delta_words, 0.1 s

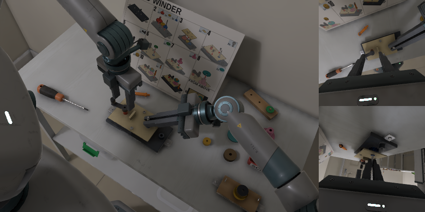R -13 784 433, -86 50 12, -13 0 -99, 7. L -93 739 483, 0 100 0, 74 0 -67, 54. Base. Camera 850, 2 85 53, 100 -3 0

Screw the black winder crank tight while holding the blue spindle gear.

R right 0 tipaway 0 close 7 L down 1 ccw 38
